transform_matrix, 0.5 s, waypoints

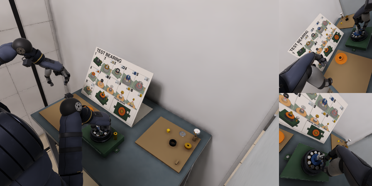R 420 -122 924, 0 0 -100, 90 -43 0, 2, tips 15 34 125, 16 59 126, 7 44 69, -10 41 61, -22 40 55. L 484 195 1014, 0 0 -100, -77 63 0, 47, tips 15 -16 125, 24 -78 126, 7 -78 125, -10 -40 66, -21 -39 59. Base. Camera 20 -510 1568, 70 37 -62, 51 -86 6
right matrix: 0.431 0.902 0.002 0.420 0.902 -0.431 -0.002 -0.122 -0.001 0.002 -1.000 0.924; gripper: 0.002; thumb: 0.015 0.034 0.125; index: 0.016 0.059 0.126; middle: 0.007 0.044 0.069; ring: -0.010 0.041 0.061; little: -0.022 0.040 0.055
left matrix: -0.633 -0.775 -0.001 0.484 -0.775 0.633 -0.001 0.195 0.001 0.000 -1.000 1.014; gripper: 0.047; thumb: 0.015 -0.016 0.125; index: 0.024 -0.078 0.126; middle: 0.007 -0.078 0.125; ring: -0.010 -0.040 0.066; little: -0.021 -0.039 0.059
base: 0.000 0.000 0.000

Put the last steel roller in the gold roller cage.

right matrix: 0.429 0.904 0.006 0.421 0.904 -0.429 -0.003 -0.123 0.000 0.007 -1.000 0.914; gripper: 0.000; thumb: 0.016 0.041 0.123; index: 0.017 0.053 0.124; ring: -0.010 0.042 0.060; little: -0.021 0.040 0.055
left matrix: -0.642 -0.767 -0.001 0.484 -0.767 0.642 0.000 0.195 0.001 0.001 -1.000 1.014; index: 0.024 -0.077 0.126; middle: 0.006 -0.077 0.125; ring: -0.010 -0.041 0.065
base: 0.000 0.000 -0.001
